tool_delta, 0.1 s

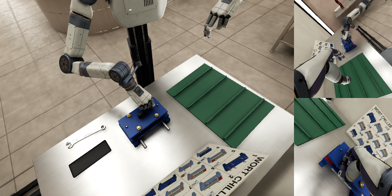R -75 660 420, 0 100 1, 79 0 -61, 4, tips 18 33 106, 18 61 108, 7 43 67, -10 40 60, -21 40 55. L 244 398 609, 0 100 0, 78 0 63, 70, tips 15 -5 125, 24 -89 125, 6 -89 125, -10 -40 66, -22 -40 59. Base. Camera 745, -9 82 57, 99 10 0

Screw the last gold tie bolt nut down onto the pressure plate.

R500499500499500541496t499505497i501491495m500500497r500501497l500501498 L500500500500500500501t500500500i500500500m500499500l500500500 B500500500
